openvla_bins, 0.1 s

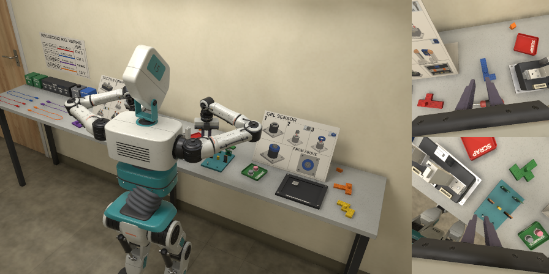R 0 50 1975, -3 86 50, 100 1 4, 20. L -376 -97 2156, 20 58 79, 88 26 -40, 30. Base. Camera 1178, 2 -86 -51

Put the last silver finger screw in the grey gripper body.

130 136 129 129 97 109 40 128 128 128 128 128 128 61 128 128 128
